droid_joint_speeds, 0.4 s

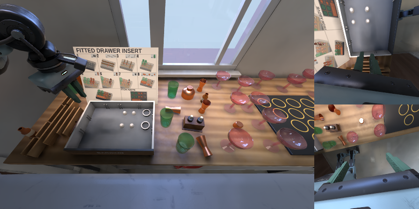R joints 56 121 4 121 133 -102 29, 279 -413 375, 0 0 -100, 0 -100 0, 110. L joints 136 58 -96 115 -77 95 -51, 448 280 214, 0 0 -100, -96 30 0, 18. Torso joints 398. Base. Head 0 52. Camera 192 0 495, 62 0 -79, 0 -100 0

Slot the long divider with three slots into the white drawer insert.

[0.00, 0.01, 0.01, -0.01, 0.01, -0.01, 0.00, 0.00, -0.11, 0.40, -0.11, -0.09, -0.20, -0.08, 0.23, 0.84, -0.005, 0.000, 0.000, 0.000, 0.00, 0.00]
